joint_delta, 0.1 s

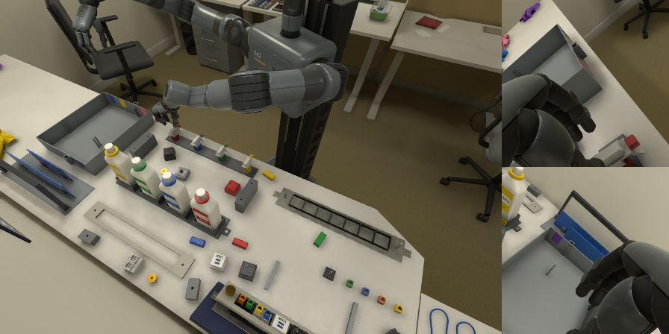R joints 35 89 -4 80 103 -86 -24, 549 -524 321, -1 0 -100, 88 48 -1, 37, tips 16 20 124, 26 73 125, 6 74 125, -13 40 67. L joints 108 23 -105 102 69 -26 53, 461 -224 99, 0 -1 -100, -39 92 -1, 29, tips 17 -24 123, 26 -70 125, 6 -70 124, -13 -40 67. Torso joints 575. Base. Camera 668 582 794, -37 -48 -79, -79 62 0

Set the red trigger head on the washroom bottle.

R497500501501501501500501t500499500i500500500r500500500 L471489487488452507523501t500501500i500500500m500500500r500500500 T501 B500500500
